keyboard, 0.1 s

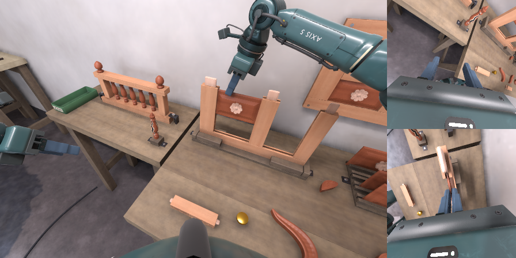R 114 261 469, -23 97 11, 43 0 90, 5. L -321 325 279, 44 79 44, 90 -35 -26, 58. Base. Head 0 42. Camera 501, 0 67 74, 100 0 0

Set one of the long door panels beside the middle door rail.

R> f10 x5
